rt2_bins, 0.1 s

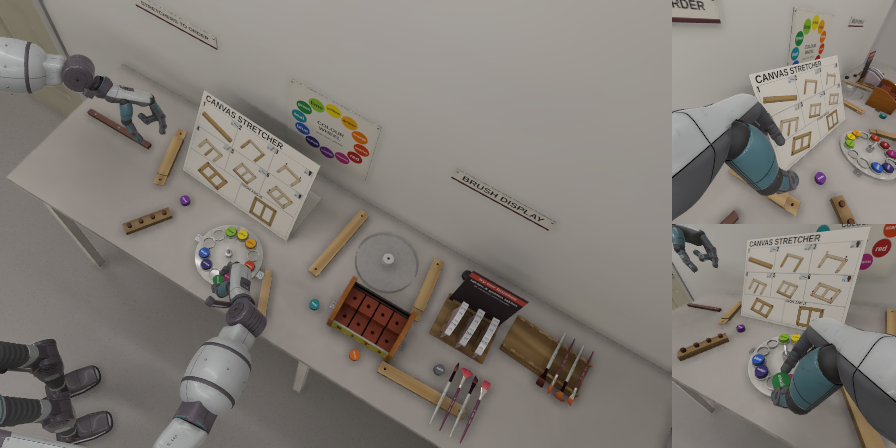R 699 -21 94, -41 41 -81, 71 71 0, 14, tips 23 34 153, 23 82 155, 9 55 83. L 652 460 222, 5 -59 -81, -100 -9 0, 31, tips 21 -23 154, 22 -93 155, 9 -54 93. Base. Camera 652 -585 1682, 25 35 -90, 91 -40 10

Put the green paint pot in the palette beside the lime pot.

0 129 133 129 125 125 115 255 128 128 128 128 128 128 128 128 128 128 128 128 128 128 128 190 128 128 128 128 128 128 128 128 128 128 128 128
